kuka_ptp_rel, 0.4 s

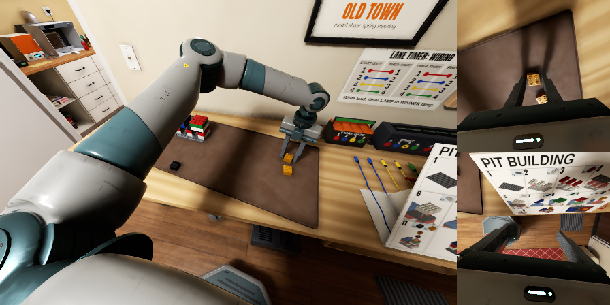R joints -6 118 23 119 -58 89 -144, 415 -438 253, 0 0 -100, 0 -100 0, 128. L joints 103 7 -111 82 106 -73 60, 634 -32 25, 0 0 -100, -17 -99 0, 43. Torso joints 652. Base. Head 23 46. Camera 130 29 499, 64 28 -72, 39 -92 0

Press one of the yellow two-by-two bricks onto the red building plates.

L: PTP_REL {A1 -0.12, A2 -0.11, A3 0.09, A4 -0.27, A5 -0.01, A6 -0.17, A7 -0.24}
L: GRIP(0.9)
